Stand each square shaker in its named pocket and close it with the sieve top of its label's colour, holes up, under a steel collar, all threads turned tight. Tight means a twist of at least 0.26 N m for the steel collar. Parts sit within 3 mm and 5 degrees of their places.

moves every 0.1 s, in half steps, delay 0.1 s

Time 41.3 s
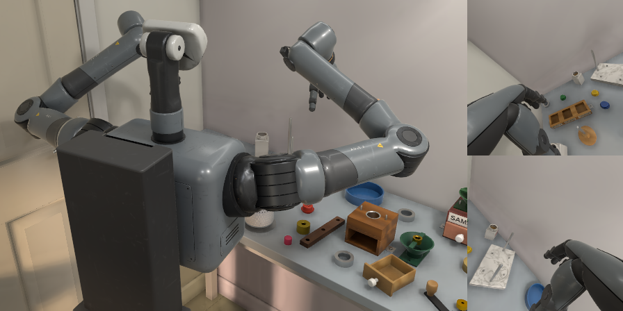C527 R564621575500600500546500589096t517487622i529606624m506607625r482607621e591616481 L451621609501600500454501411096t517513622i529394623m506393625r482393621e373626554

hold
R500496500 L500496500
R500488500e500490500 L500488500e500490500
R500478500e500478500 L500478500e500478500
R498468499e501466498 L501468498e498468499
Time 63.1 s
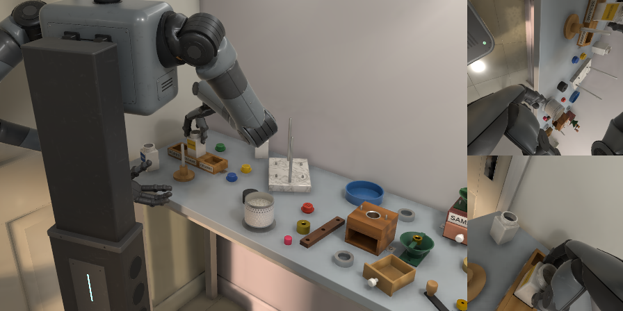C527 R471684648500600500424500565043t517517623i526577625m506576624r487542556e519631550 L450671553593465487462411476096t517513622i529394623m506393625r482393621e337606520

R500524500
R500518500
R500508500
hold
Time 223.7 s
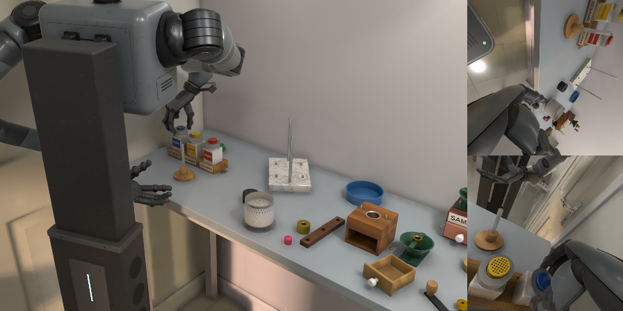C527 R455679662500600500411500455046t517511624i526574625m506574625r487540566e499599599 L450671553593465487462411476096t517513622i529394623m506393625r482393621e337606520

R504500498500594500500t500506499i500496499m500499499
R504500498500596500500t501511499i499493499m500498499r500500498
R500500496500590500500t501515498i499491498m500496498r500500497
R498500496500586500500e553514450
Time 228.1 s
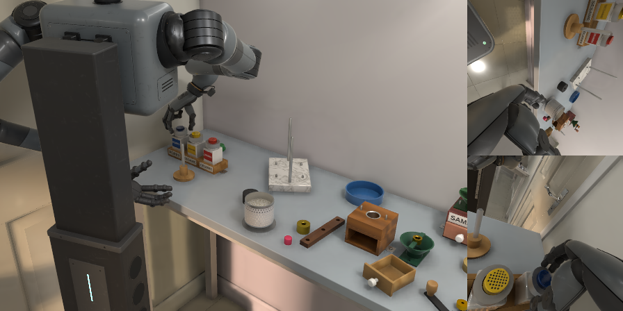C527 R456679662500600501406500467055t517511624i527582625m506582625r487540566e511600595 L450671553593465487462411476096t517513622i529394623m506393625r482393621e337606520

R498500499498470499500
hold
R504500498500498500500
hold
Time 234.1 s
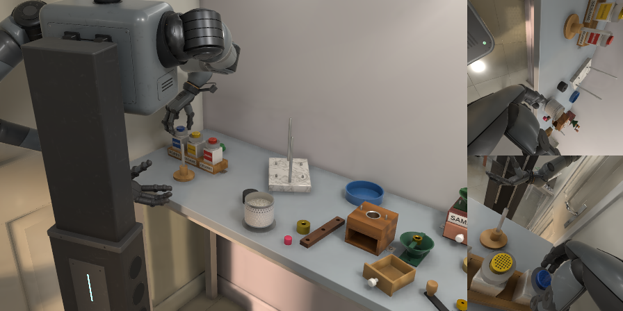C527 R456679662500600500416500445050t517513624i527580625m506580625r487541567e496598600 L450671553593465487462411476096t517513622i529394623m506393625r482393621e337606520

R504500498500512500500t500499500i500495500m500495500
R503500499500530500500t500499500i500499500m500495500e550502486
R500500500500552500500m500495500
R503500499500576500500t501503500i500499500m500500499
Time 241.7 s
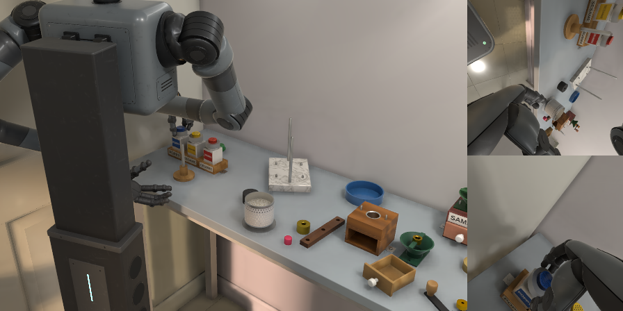C527 R456680661501600500545500589055t516510623i527582625m506581625r487540563e503628571 L450671553593465487462411476096t517513622i529394623m506393625r482393621e337606520

R500498500499450502500r500500503
R499498502500472500500
hold
hold
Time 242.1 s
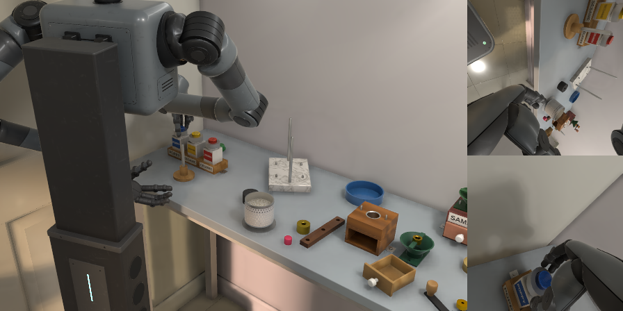C527 R456680661501600500515500599054t517511623i527582625m506582625r487540566e513625569 L450671553593465487462411476096t517513622i529394623m506393625r482393621e337606520

hold
hold
hold
hold
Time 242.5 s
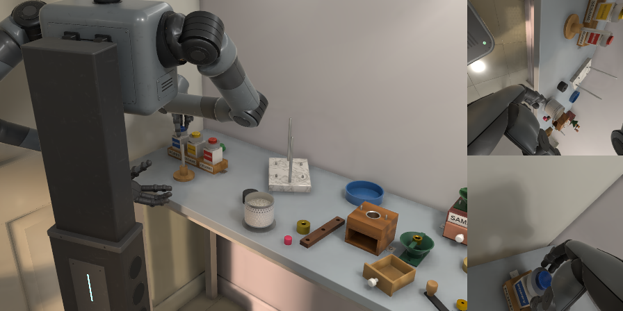C527 R456680661500600500515500599054t517511623i527582625m506582625r487540566e514625569 L450671552593465487462411476096t517513622i529394623m506393625r482393621e337606520

R497500501500498500500
R497496501500494500500
R500492500500490500500
R500492500500474500500e527482505
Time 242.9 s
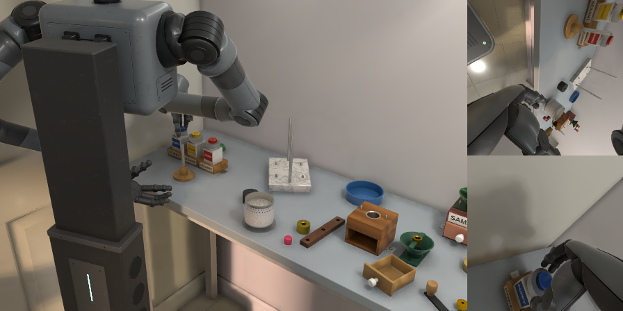C527 R456679662500600500512500599054t517511623i527582625m506582625r487540566e514625569 L450671553593465487462411476096t517513622i529394623m506393625r482393621e337606520

R500496500501454503500e542470508
R502496501501434503500
R502494501500418500500
R498494499500412500500
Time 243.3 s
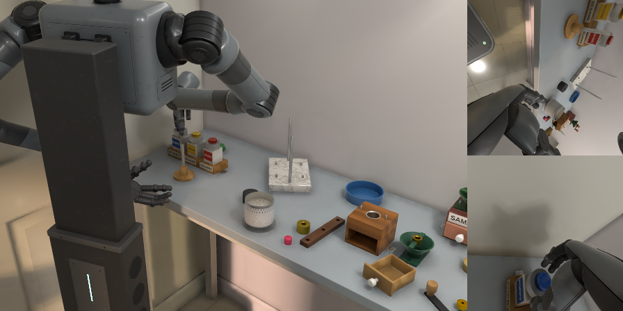C527 R456678662500600500473500596054t517511623i527582625m506582625r487540566e522619571 L450671552593465487462411476096t517513622i529394623m506393625r482393621e337606520

R500494500499414502500
R501494503501432503500
R500492504501452503500
R495496504499474502500
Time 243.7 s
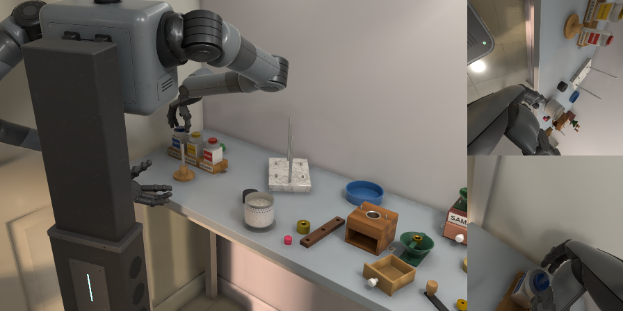C527 R456677662500600500427500568054t517511623i527582625m506582625r487540566e530604579 L450671553593465487462411476096t517513622i529394623m506393625r482393621e337606520

R491496507
R487498506
R489498507
R491500507e494494510
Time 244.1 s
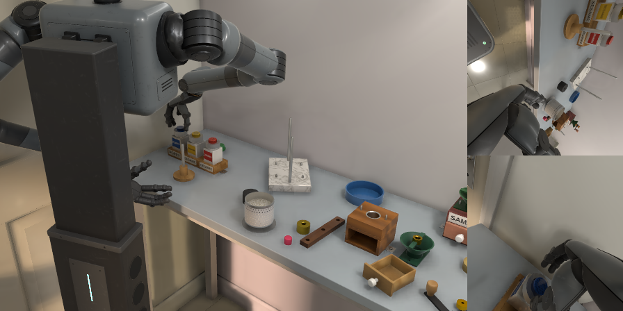C527 R454677663500600500422500562054t517511623i527582625m506582625r487540566e528600583 L450671552593465487462411476096t517513622i529394623m506393625r482393621e337606520

R495500504e496494507
hold
R501500498
R512502491
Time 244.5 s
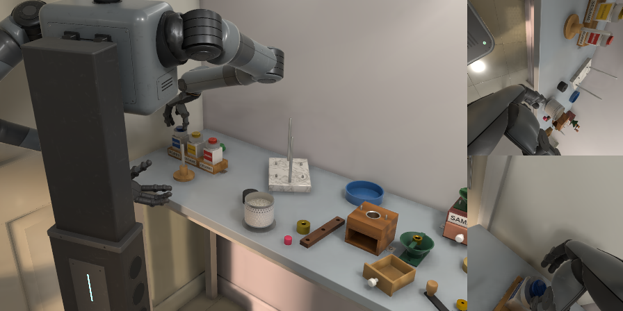C527 R453677664500600500422500562055t517511623i527582625m506582625r487540566e527599585 L450671553593465487462411476096t517513622i529394623m506393625r482393621e337606520

R521504484
R516512489
R506520494
R501516498
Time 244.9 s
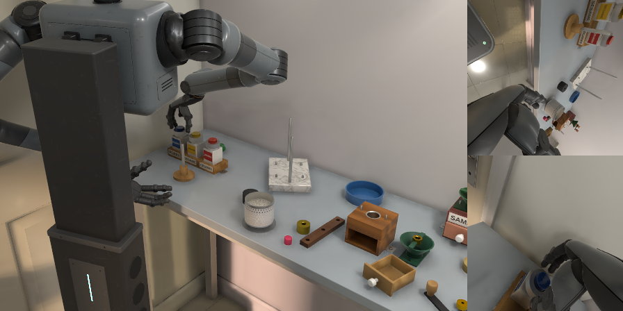C527 R456678662500600500422500562055t517511623i527582625m506582625r487540566e530600582 L450671552593465487462411476096t517513622i529394623m506393625r482393621e337606520

hold
hold
R500500500
R500500500t500503501i500497500m500497500
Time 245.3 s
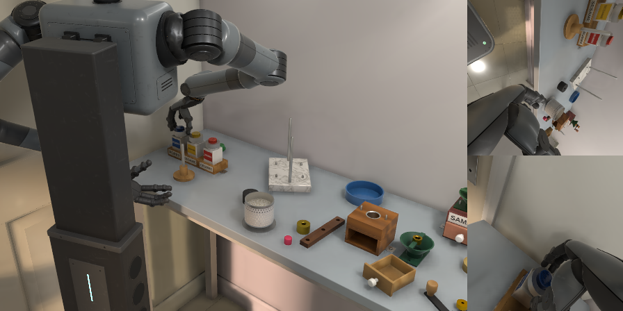C527 R456680662500600500422500562055t517511623i527582625m506582625r487540566e529601582 L450671553593465487462411476096t517513622i529394623m506393625r482393621e337606520

Rt500506501i500495500m500495500
Rt500505500m500495500
R497500501t500504500i500495500m500495500
Rt500499500i500499500m500495500
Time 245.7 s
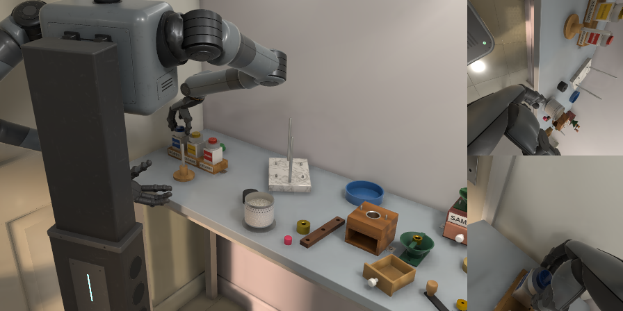C527 R456680662500600500422500562046t517515624i526578625m506577625r487540566e529601582 L450671553593465487462411476096t517513622i529394623m506393625r482393621e337606520

Rt500500499i500499500m500499500
Rt501516498i499493499m500494498r500500499
Rt503532493i499485497m500487496r500500497
Rt504541487i498480495m500482493
